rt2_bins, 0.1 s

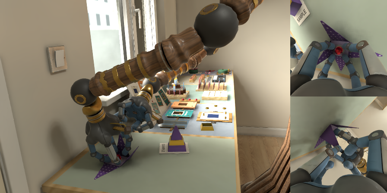R 682 379 89, 21 86 -47, 11 46 88, 15, tips 0 0 179, 34 0 132, 0 34 132, -34 0 132. L 697 431 28, -12 -37 -92, -48 83 -27, 41, tips 0 30 179, 31 0 179, 0 -30 179, -31 0 179. Base. Camera 355 1177 444, 27 -93 -25, -96 -26 -7

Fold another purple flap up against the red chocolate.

0 129 131 127 128 128 128 235 128 128 128 128 128 128 128 128 128 128 128 128 128 128 128 128 128 128 191 128 128 128 128 128 128 128 128 128 128 128 128 128 128 128
